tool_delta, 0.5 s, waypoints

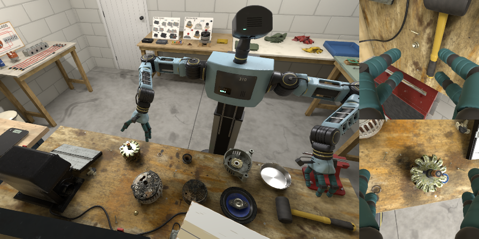R -247 683 609, -33 89 -32, -92 -23 32, 112, tips 19 -71 129, 19 71 128, -19 71 128, -19 -71 128. L 531 683 301, 4 85 -53, 12 52 84, 47, tips 19 32 131, 19 -31 131, -19 -31 131, -19 31 131. Base. Camera 885, -2 69 72, 100 3 0

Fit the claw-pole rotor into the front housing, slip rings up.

R492534503496497504500t500500500i500500500m500500500r500501500 L500500500i500500500m500500500r500500500 B500500500
